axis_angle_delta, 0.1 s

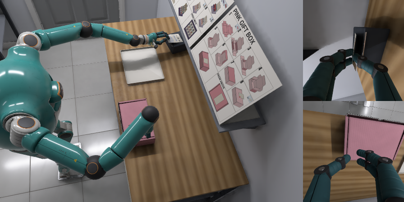R 554 -246 992, -3 17 -99, -15 97 17, 13, tips 0 -15 145, 12 15 147, -12 15 147. L 834 397 924, 95 19 -24, -23 -5 -97, 0, tips 0 5 144, 12 -6 146, -12 -6 146. Base. Camera 412 -733 2120, 16 49 -86, 98 -21 7

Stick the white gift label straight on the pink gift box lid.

right position: 0.0 0.0 0.0; gripper: 0.3; thumb: 0.0 0.4 0.0; index: 0.0 -0.5 0.0; middle: 0.0 -0.4 0.0
left position: 0.1 0.0 2.9; thumb: 0.0 -1.5 -0.8; index: 0.0 1.2 -0.6; middle: 0.0 1.3 -0.6
base: 0.0 0.0 0.0
